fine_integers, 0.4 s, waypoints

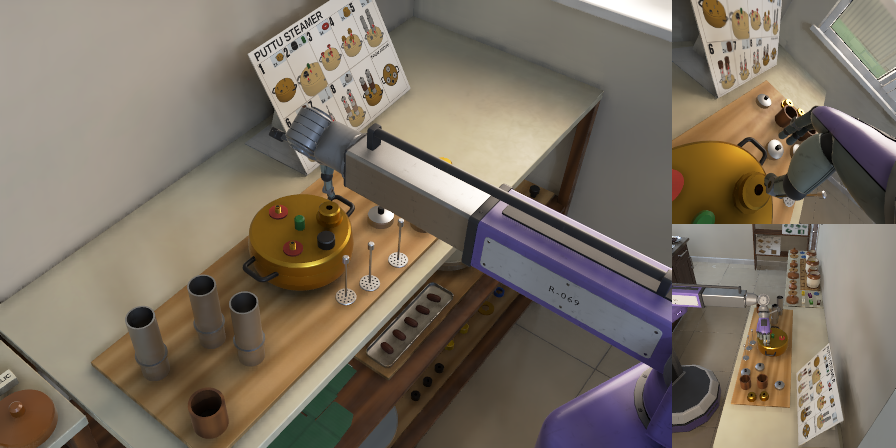R 756 164 164, 0 1 -100, 45 -89 -1, 54, tips 15 13 122, 24 82 123, 6 82 123, -8 31 78, -18 32 69. Base. Camera -201 689 1148, 62 -33 -71, -48 -88 -1
75609,16428,16382,-30502,-7259,25,5370,1488,1329,12211,2396,8201,12297,636,8196,12291,-841,3148,7758,-1811,3221,6907,0,0,0

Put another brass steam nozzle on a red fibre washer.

81894,2607,12992,-27856,-14427,-42,5374,1531,1384,12210,2396,8267,12313,632,8202,12295,-844,3158,7782,-1813,3296,7014,6,-2,-1
